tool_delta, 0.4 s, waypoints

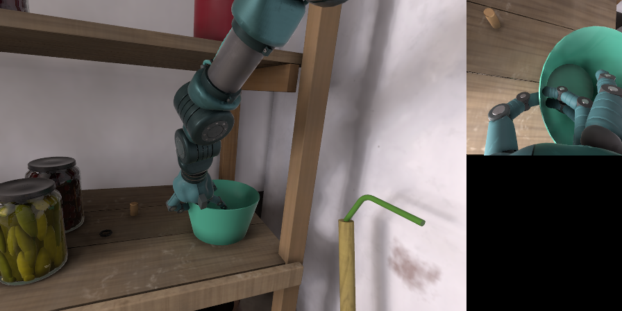R -96 312 623, -12 84 53, 86 -17 48, 1, tips 0 -12 128, 35 88 140, 12 5 131, -12 10 130, -35 88 140. Camera 406, 2 25 97, 100 -7 0

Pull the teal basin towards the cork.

R515439496500500500499t500502499i500498501m500497499r500498499l500498501
